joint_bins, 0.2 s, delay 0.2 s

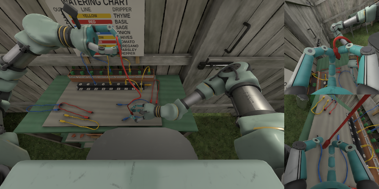R joints 85 27 -135 127 -26 -40 -154, 370 55 107, 25 86 -45, 97 -25 7, 18, tips 0 -34 147, 8 4 147, -6 4 146. L joints 76 54 -55 115 -54 55 -138, 425 69 474, -3 -99 -15, -99 1 16, 8, tips 0 26 131, 5 2 131, -4 0 132. Torso joints 425. Base. Head 0 53. Camera 101 1 632, 60 0 -80, 0 -100 0

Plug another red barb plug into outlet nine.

128 128 128 128 128 128 128 0 128 131 128 128 128 128 128 128 128 128 128 128 128 128 128 128 29 128 128 128 128 128 128 128 128 128 128 128 128 128 128 128
